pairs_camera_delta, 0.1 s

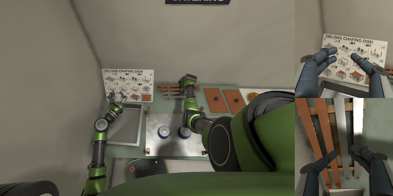R 304 -74 1063, -1 53 85, 2 85 -53, 32, tips 0 -25 145, 12 24 146, -12 24 147. L -200 -29 772, -10 -78 62, 99 -9 6, 31, tips 0 24 145, 12 -23 146, -12 -24 146. Base. Camera 930, 0 -53 -85

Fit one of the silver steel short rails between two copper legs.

R: position x=-1 y=+6 z=+10 rotation rx=+0.0 ry=+0.1 rz=+0.1 grip=+1 thumb thumb_x=+0 thumb_y=+0 thumb_z=+0 index index_x=+0 index_y=+0 index_z=+0 middle middle_x=+0 middle_y=+0 middle_z=+0 | L: position x=+0 y=+0 z=+0 grip=+1 thumb thumb_x=+0 thumb_y=+0 thumb_z=+0 index index_x=+0 index_y=-1 index_z=+0 middle middle_x=+0 middle_y=+0 middle_z=+0 | base forward=+0 left=+0 turn_left=+0.0
